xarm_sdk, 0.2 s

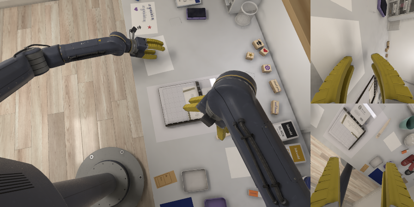R 575 -166 308, 0 0 -100, 7 -100 0, 110. L 759 239 38, 71 -40 -57, 50 -28 82, 50. Camera 367 -154 941, 19 21 -96, 72 -69 -1
right.set_servo_cartesian([575.5, -165.6, 308.1, 180.0, -0.1, 4.2])
right.set_gripper_position(849)
left.set_servo_cartesian([759.2, 239.4, 37.6, 124.9, 0.1, 60.7])
left.set_gripper_position(388)

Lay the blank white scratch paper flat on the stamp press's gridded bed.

right.set_servo_cartesian([575.6, -165.6, 308.0, 180.0, 0.0, 4.2])
left.set_servo_cartesian([759.1, 239.7, 35.1, 125.1, 0.0, 60.7])
left.set_gripper_position(387)
